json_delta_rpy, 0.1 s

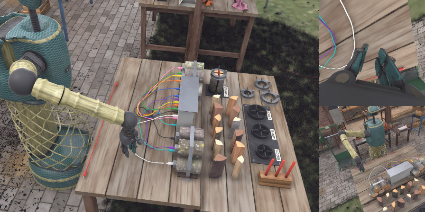R 754 -474 148, -3 3 -100, -60 -80 0, 30. Base. Camera 1082 -1440 1405, -14 72 -68, 97 22 5

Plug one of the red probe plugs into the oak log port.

{"arm": {"position": {"x": -24.9, "y": -7.6, "z": -7.4}, "rotation": {"roll": -0.2, "pitch": -0.1, "yaw": -5.4}}}
